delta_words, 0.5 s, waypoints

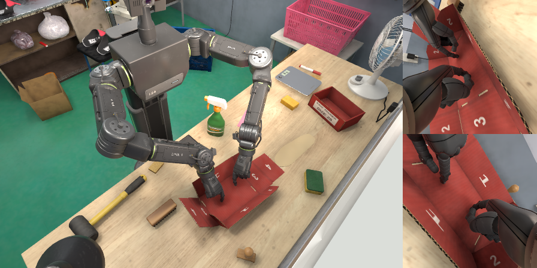R 41 900 406, -20 98 2, 70 16 -70, 0, tips 28 66 79, 22 92 102, 5 34 53, -9 31 49, -19 31 46. L 181 897 478, 36 93 -9, 61 -16 78, 0, tips 27 -66 79, 23 -89 104, 4 -34 54, -8 -32 50, -18 -32 46. Base. Camera 919, 0 79 61, 100 0 0

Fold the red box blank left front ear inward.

R left 1 down 13 near 3 tipaway 2 tipleft 3t500500501i505500500m500500501r500500500l500500500 L right 20 up 51 away 10 tipaway 3 cw 1 tipleft 9t500500500i506498498m500500500r500500500l501500500 B500500500
